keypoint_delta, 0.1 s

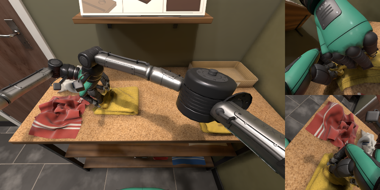R -190 408 321, 34 94 -3, -94 34 7, 0, tips 15 40 125, 22 49 125, 5 50 126, -13 47 121, -28 49 109. L -182 413 428, 46 89 7, -88 46 -14, 0, tips 16 -37 123, 22 -51 126, 3 -45 125, -13 -47 122, -28 -49 110. Base. Head 0 38. Camera 1256, 0 74 68, 100 0 0

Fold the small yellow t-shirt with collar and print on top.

R497499499505499500497502501t501503496i498506500m499509499r500514501l499514501 L497499500497503500504499501t500497497i498496498m501488500r499485500l499486500 B500500500
